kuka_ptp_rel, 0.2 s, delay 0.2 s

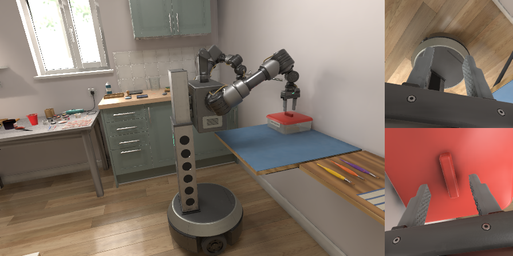R joints 122 6 -119 79 -72 36 66, 581 -102 132, 0 0 -100, -100 -9 0, 55. L joints 141 43 -121 128 -73 32 20, 411 299 161, 0 0 -100, 51 -86 0, 42. Torso joints 553. Base. Camera -272 -1376 531, 15 93 -32, 98 -19 -7

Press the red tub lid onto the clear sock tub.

R: PTP_REL {A1 2.11, A2 2.98, A3 3.93, A4 8.47, A5 -0.61, A6 -0.76, A7 6.06}
L: PTP_REL {A1 0.00, A2 0.25, A3 -0.07, A4 0.14, A5 0.00, A6 -0.14, A7 -0.08}
